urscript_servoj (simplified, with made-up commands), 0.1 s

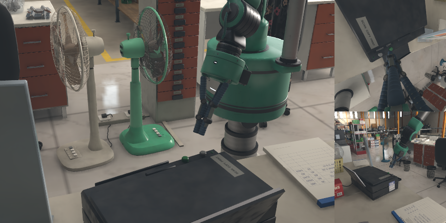R joints -57 -5 51 98 -56 15 -17, 456 534 191, 43 26 -86, 70 51 51, 2. Torso joints 145. Camera 856 1354 692, -32 -84 -44, -94 35 1
servoj([-0.9931, -0.0876, 0.8844, 1.7050, -0.9794, 0.2696, -0.2901])
rq_move(251)
set_torso([0.145])

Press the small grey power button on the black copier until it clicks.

servoj([-0.9852, -0.1644, 1.0698, 1.6109, -1.1137, 0.2023, -0.1731])
rq_move(255)
